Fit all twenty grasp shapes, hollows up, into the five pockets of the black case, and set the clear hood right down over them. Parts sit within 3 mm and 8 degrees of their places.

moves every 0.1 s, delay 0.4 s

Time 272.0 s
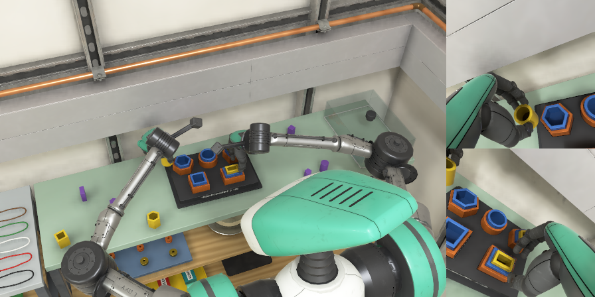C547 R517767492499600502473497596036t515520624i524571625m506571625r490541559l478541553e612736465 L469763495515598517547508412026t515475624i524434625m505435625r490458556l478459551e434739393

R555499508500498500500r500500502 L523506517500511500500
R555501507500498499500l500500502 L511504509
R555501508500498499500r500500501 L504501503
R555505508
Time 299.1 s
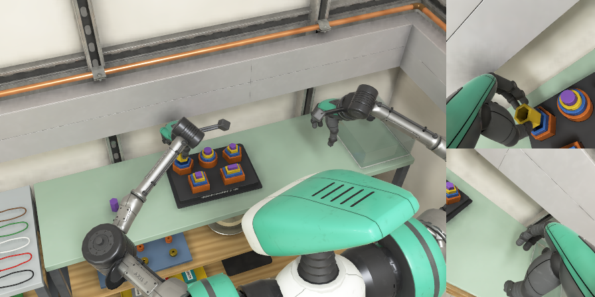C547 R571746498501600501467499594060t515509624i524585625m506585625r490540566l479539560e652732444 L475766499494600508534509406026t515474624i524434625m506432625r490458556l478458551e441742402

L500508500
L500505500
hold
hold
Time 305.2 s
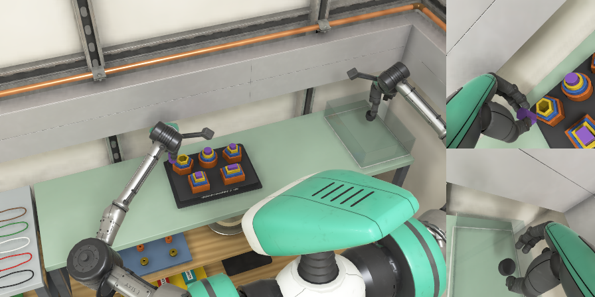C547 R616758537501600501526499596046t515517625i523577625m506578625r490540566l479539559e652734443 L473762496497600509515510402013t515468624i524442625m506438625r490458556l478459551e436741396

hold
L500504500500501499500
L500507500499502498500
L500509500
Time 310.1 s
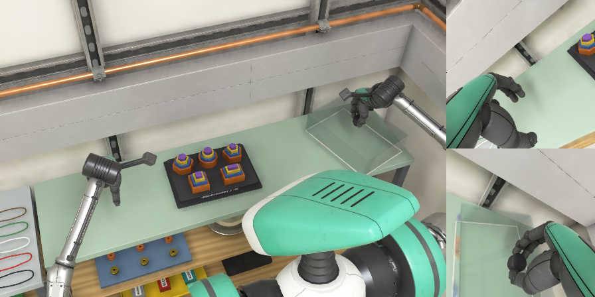C547 R597756520501600501491499600022t515527624i524564625m506564625r490543556l478542551e657734438 L437746448499600500533501405060t515491625i524416626m506416625r490460566l478460559e423734350

R450488480500480501500
R449489481500479500500
R449489483500479500500
R448489484500479501500
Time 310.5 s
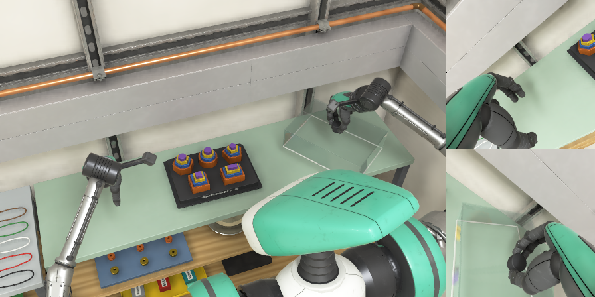C547 R578751509501600501462500593022t515527624i524564626m506564625r490543556l478542551e653733443 L437746448499600500532500405060t515491625i524416626m506416625r490460566l478460559e423734350

R448489485500480501500e468495522
R448490486500480500500e466495521
R448490487500480500500e462494520
R447491488500479501500e460496518
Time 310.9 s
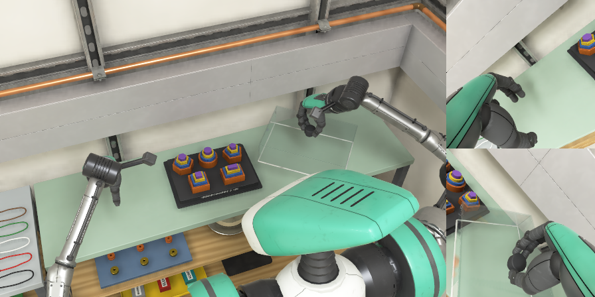C547 R557747502501600501437500578022t515527624i524564626m506564625r490543556l478542551e642732452 L437746448499600500533500405060t515491625i524416626m506416625r490460566l478460559e423734350

R447492489500479501500e458496516
R447494491500480501500e455496514
R446496493500484501500e453496511
R446499494501488501500e454496507
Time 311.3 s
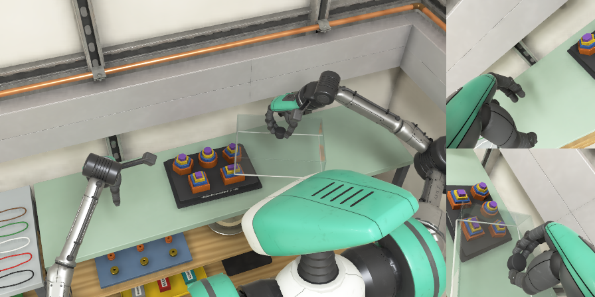C547 R536744497501600501417500557022t515527624i524564626m506564625r490543556l478542551e627730460 L437746448499600500533501405060t515491625i524416626m506416625r490460566l478460559e423734350

R448507497e456498504
R452515501
R464524505500500500500
R477528508
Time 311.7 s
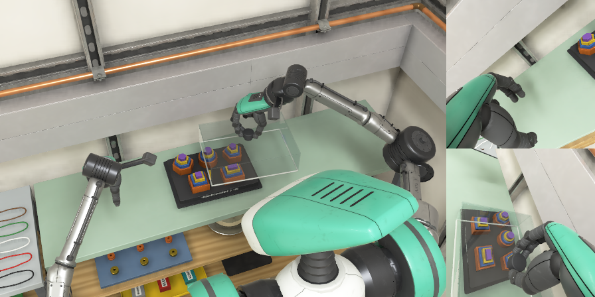C547 R513742493500600500406500533022t515527624i524564626m506564625r490543556l478542551e608728465 L437746448499600500533501405060t515491625i524416626m506416625r490460566l478460559e423734350

R490526509t500516496
R497519507
R500512503
R501507500
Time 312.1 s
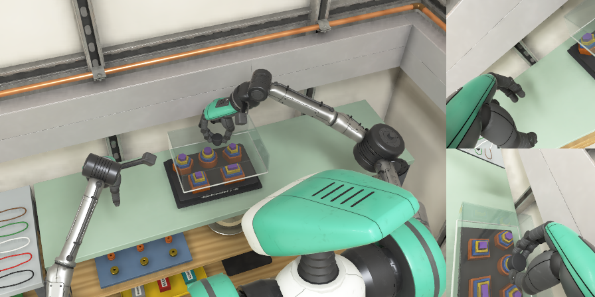C547 R496750494501600500404501529022t515527624i524564626m506564625r490543556l478542551e594731465 L437747448499600500533500405060t515491625i524416626m506416625r490460566l478460559e423734350

R501504499
hold
R500499500t503517495i499491497
hold
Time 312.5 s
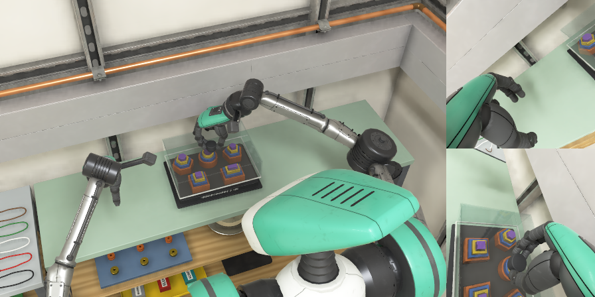C547 R494757497500600501404500530022t514527624i524563625m506564625r490543556l478542551e594734465 L437746448499600500532501405060t515491625i524416626m506416625r490460566l478460559e423734350

hold
hold
hold
hold
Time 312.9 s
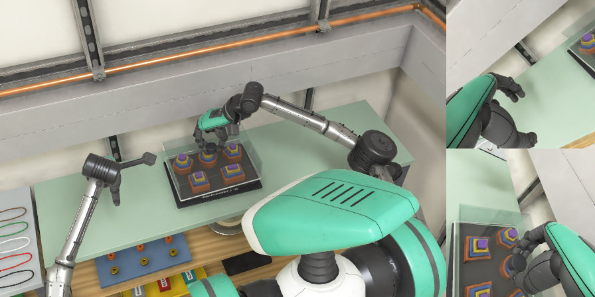C547 R494759497500600501405500530022t514527624i524563625m506564625r490543556l478542551e594734465 L437746448499600500533501405060t515491625i524416626m506416625r490460566l478460559e423734350

R501497499
hold
hold
hold
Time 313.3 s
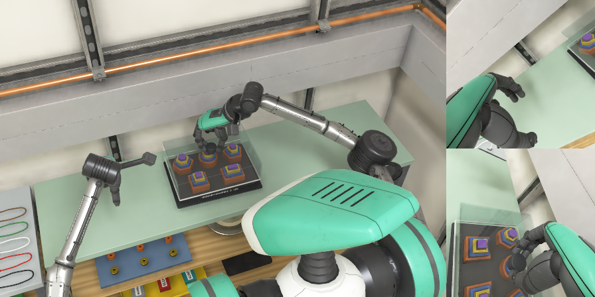C547 R494759497500600501405500530022t515527624i524563625m506564625r490543556l478542551e594734465 L437746448499600500533500405060t515491625i524416626m506416625r490460566l478460559e423734350

R500498499500502500500
hold
R501500499500502500500
R501502500
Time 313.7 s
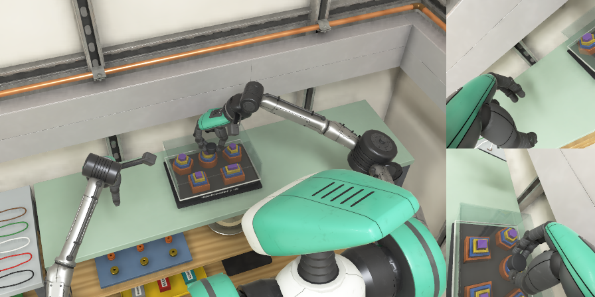C547 R494758496500600501405500530022t515527624i524563625m506564625r490543556l478542551e594734465 L437746448499600500533500405060t515491625i524416626m506416625r490460566l478460559e423734350

R500506500
R500507500
R500505499
hold
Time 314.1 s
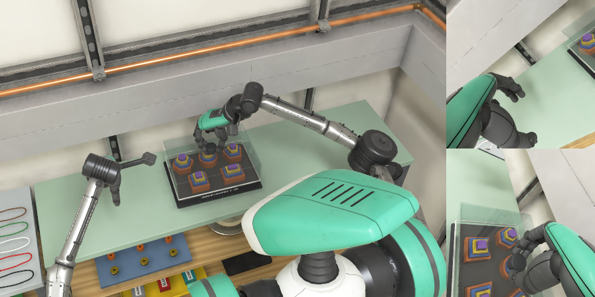C547 R494759496500600501405500532022t515527624i524563625m506564625r490543556l478542551e595735465 L437746448499600500533500405060t515491625i524416626m506416625r490460566l478460559e423734350

hold
hold
R501502499
R501505499
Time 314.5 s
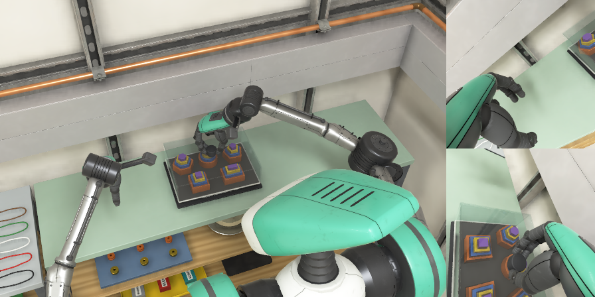C547 R494762496500600501405500532022t515527624i524563625m506564625r490543556l478542551e595736466 L437746448499600500533500405060t515491625i524416626m506416625r490460566l478460559e423734350

R500506500
R500503500
hold
hold
hold
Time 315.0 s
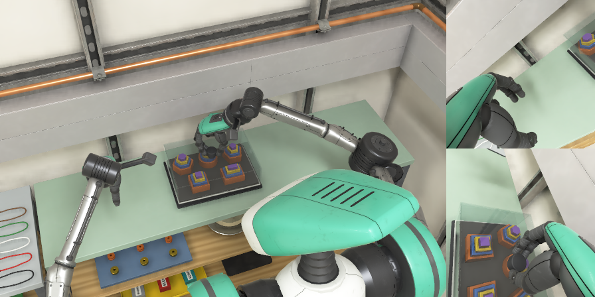C547 R494763496500600501405500532022t515527624i524563625m506564625r490543556l478542551e595737466 L437746448499600500532500405060t515491625i524416626m506416625r490460566l478460559e423734350

Rt501509498i499496499m500496499
Rt499500500i500499500m500499500
Rt500499500i500501500m500501500
R500496499t500498500i500502500m500502500e501495500
R500488499t500498500i500502500m500502500
R501477499500501500500t500498500i500503500m500503500
R505468498500506500500t500493500i500510500m500509500r500498504l500498503
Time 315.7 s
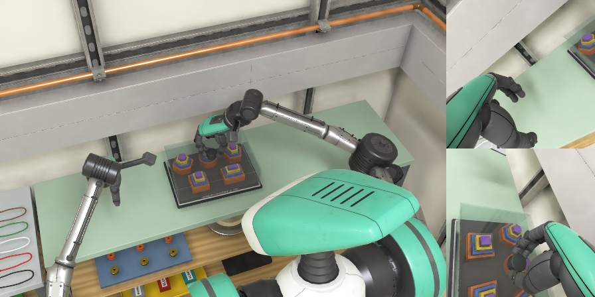C547 R494764496500600501405500532024t515525624i525564626m506565626r490543556l478542551e595737466 L437746448499600500533500405060t515491625i524416626m506416625r490460566l478460559e423734350

R511464496500513500500t500490500i499513500m500512500r500499503l500499503
R526467490500516500500t500492500r500498507l501498506
R541474485500517500500r500500504l500499503
R552485482500517500500r500500504e548491496
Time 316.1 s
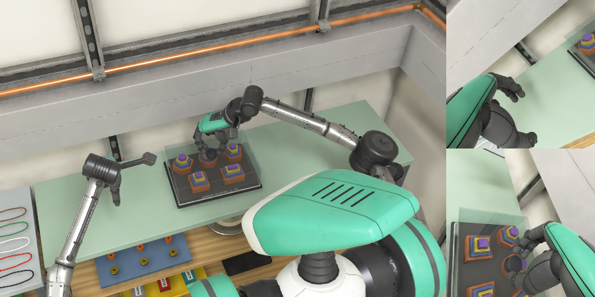C547 R494758496500600501406500533029t515523624i525567626m506568626r490543556l478542551e595733465 L437746448499600500533500405060t515491625i524416626m506416625r490460566l478460559e423734350

R555493480500517500500m500501500r500500502l500500502
R555499479499517499500r500500502
R553501480499516499500r500500502
R544504483499514499500r500500502l500500502
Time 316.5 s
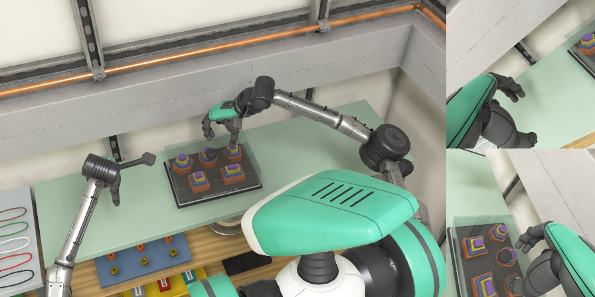C547 R506746492499600501416499554049t514514624i524579626m506579626r490541562l478540556e608728465 L437746448499600500532500405060t515491625i524416626m506416625r490460566l478460559e423734350

R532505487499510499500r500499501
R517504493499505499500r500499501
Rl501500501
hold
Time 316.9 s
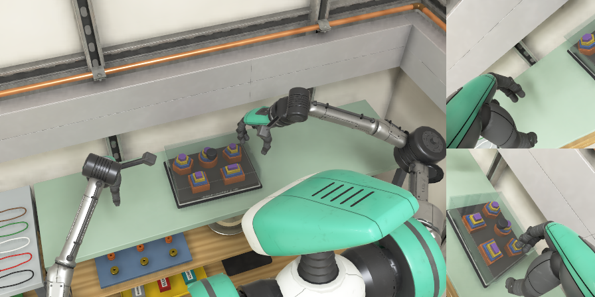C547 R528745484499600502430498572050t514514624i524579626m506579626r490541565l478540558e627728460 L437746448499600500532501405060t515491625i524416626m506416625r490460566l478460559e423735350

R500500500
hold
hold
hold
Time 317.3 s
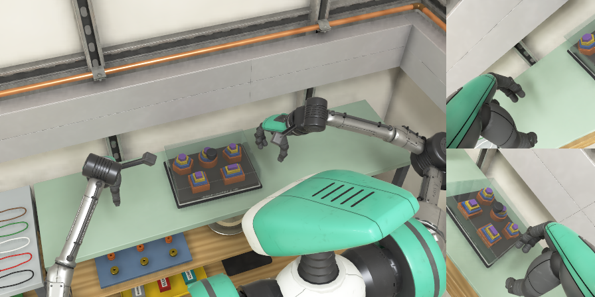C547 R534746481499600501435499576050t514514624i524579626m506579626r490540566l478540559e630729458 L437746448499600500533501405060t515491625i524416626m506416625r490460566l478460559e423735350

R501500500
hold
hold
hold
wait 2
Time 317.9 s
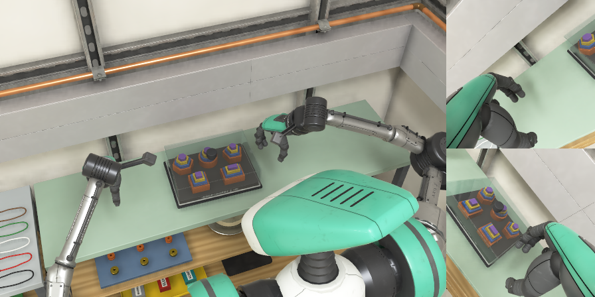C547 R534747481500600501435499576050t514514624i524579626m506579626r490540566l479540560e631729458 L437746448499600500532501405060t515491625i524416626m506416625r490460566l478460559e423735350

hold
hold
hold
hold
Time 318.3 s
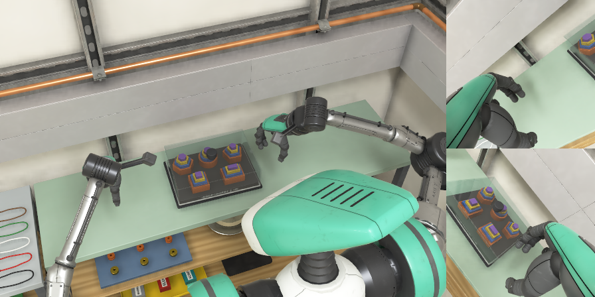C547 R534747481500600501435499576050t514514624i524579626m506579626r490540566l479540560e631729458 L437746448499600500532501405060t515491625i524416626m506416625r490460566l478460559e423735350

hold
hold
hold
hold
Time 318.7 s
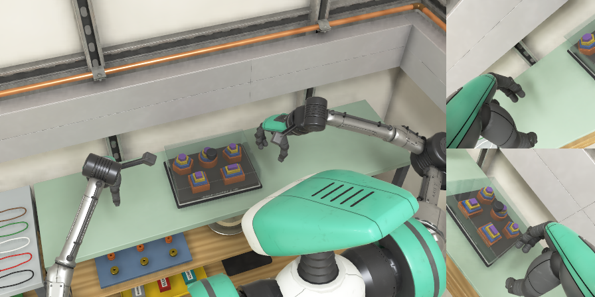C547 R534747481500600501435499576050t514514624i524579626m506579626r490540566l479540560e631729458 L437746448499600500533501405060t515491625i524416626m506416625r490460566l478460559e423735350

done
